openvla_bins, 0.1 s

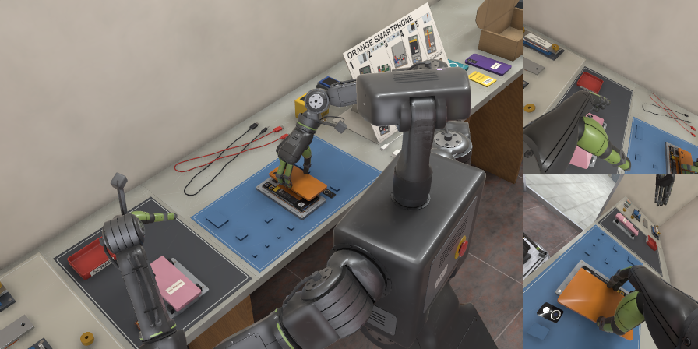R 98 5 1641, 8 75 66, -74 48 -46, 56, tips 14 11 125, 23 81 125, 6 84 125, -10 42 56, -22 42 51. L -247 100 1313, 52 -6 85, 84 -14 -52, 96, tips 15 12 123, 21 -106 124, 4 -106 125, -13 -107 122, -28 -104 102. Base. Camera 1148, -8 -75 -66

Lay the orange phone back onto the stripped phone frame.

123 133 127 127 126 128 110 128 128 128 128 128 128 128 128 128 128 128 128 128 128 128 128 128 128 128 128 128 255 128 128 128 128 128 128 128 128 128 128 128 128 128 128 128 128 128 128
